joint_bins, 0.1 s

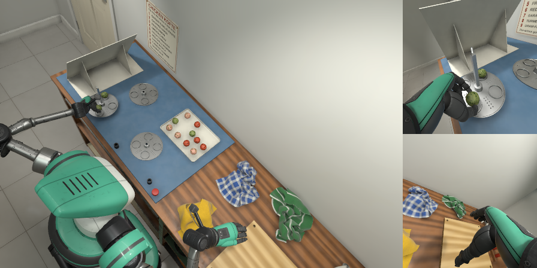R joints 107 98 -49 134 -101 98 -127, 378 -387 304, 21 -11 -97, 88 -41 24, 96, tips 15 -12 123, 21 106 124, 4 106 125, -13 107 122, -28 104 102. L joints 77 129 -77 134 53 -58 113, 347 550 84, 42 -7 -90, -17 -99 0, 19, tips 15 -23 124, 16 -69 125, 7 -45 63, -10 -43 56, -22 -42 51. Torso joints 204. Base. Camera 67 -382 1354, 42 31 -85, 74 -66 13

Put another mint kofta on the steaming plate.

128 128 128 128 128 128 128 255 128 128 128 128 128 128 128 128 128 128 128 128 128 128 128 127 126 125 127 123 130 131 11 128 129 128 128 127 128 128 128 129 128 128 128 128 129 129 128 128 128 128
